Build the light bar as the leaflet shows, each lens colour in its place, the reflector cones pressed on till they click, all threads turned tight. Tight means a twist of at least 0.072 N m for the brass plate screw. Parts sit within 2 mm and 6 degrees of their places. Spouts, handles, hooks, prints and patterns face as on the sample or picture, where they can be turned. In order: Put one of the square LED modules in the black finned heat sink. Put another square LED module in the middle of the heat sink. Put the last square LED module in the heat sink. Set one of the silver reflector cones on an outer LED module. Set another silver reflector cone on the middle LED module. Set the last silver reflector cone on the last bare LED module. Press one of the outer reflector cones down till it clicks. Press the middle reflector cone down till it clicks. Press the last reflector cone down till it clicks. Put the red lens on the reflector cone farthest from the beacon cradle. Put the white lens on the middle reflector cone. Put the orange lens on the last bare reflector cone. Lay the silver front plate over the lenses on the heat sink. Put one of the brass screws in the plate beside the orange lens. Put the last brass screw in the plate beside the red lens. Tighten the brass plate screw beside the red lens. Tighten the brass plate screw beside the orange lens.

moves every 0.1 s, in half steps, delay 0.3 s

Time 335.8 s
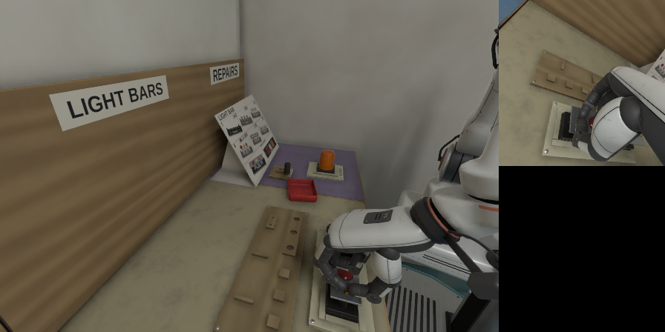C527 R550598323499600500420499560000t523555655i526577657m509563592r486560582l470559574e640491380

R501502501501546499500
R500502503499530499500t505524485i504480487r500501499l500501499
hold
hold
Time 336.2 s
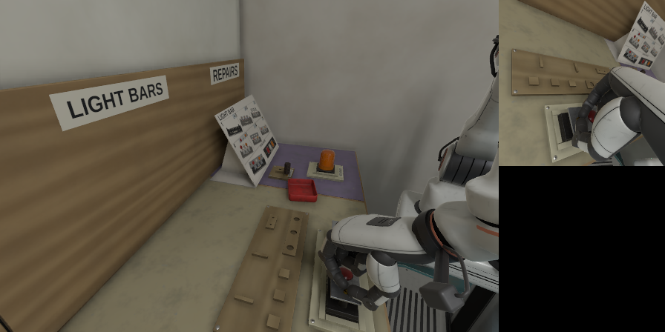C527 R550598322499600501447498584000t524555655i526577657m509564591r485561581l469559574e634496372

R499500504501496499500t504519489i502484490m500500499r500500499
R497500503501490499500t501507497i500494497
R497500503500472497500t500499500i499500500m500500501r500500501
R497498503500450497500t500498500i497502500m500500501r500500501
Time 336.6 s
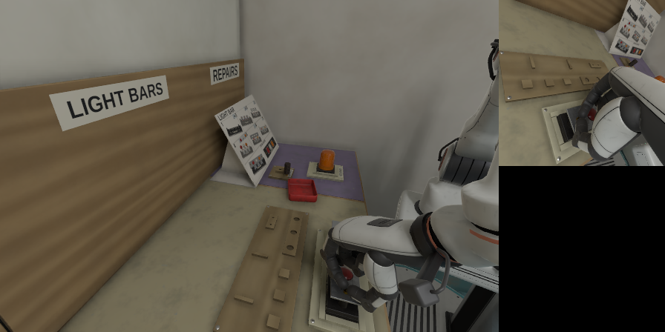C527 R551598322499600501454499589000t524555655i527577657m509564590r486561580l468560573e632498369

R499498504500430500500t501498500i499503500
R499498504499414501500t500497500i499504500
R499498504497408500500t500497500i499503500
R500496503497410500500m500499505r500498504l500499502
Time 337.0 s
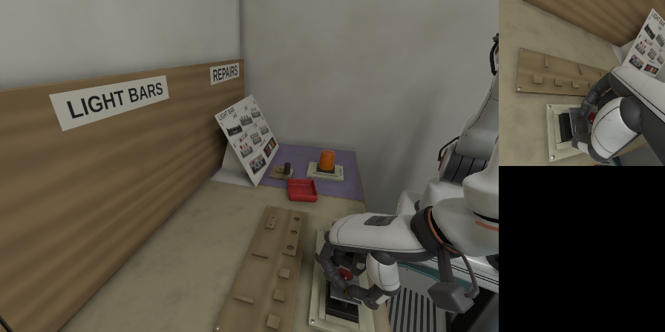C527 R550598323500600502431499573000t523554655i527578657m509564590r486561581l468560573e635495373

R499496501497416500500t501500500m500499507r500498506l502496504
R499498501497422500500m500499508r500498506l501497505
R499498501497434500500t501501499m499499507r500499506l501499503
R500496503497446500500i499500500m499498505r500498504l500500502
